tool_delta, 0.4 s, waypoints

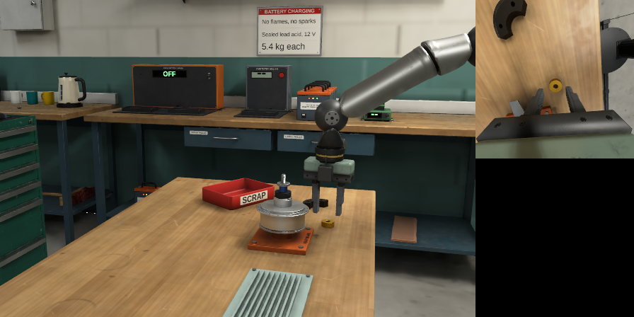R 215 362 1139, 0 100 0, 92 0 -40, 44. Camera 406, 0 21 98, 100 0 0

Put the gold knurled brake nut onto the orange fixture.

R502501531500500499500
